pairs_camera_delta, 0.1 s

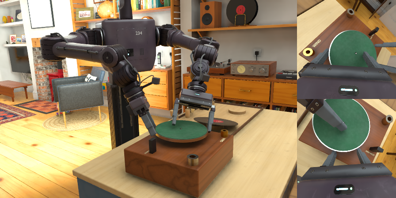R 16 105 896, 46 89 3, -7 7 -99, 66. L 147 90 893, -20 91 -36, -98 -20 3, 110. Base. Camera 1202, -5 -97 -24

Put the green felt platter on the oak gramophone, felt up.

R: position x=+5 y=+3 z=+3 rotation rx=-0.1 ry=-0.7 rz=-0.9 grip=-1 | L: position x=-9 y=+5 z=+1 rotation rx=-0.5 ry=+0.7 rz=+1.3 | base forward=+0 left=+0 turn_left=+0.0
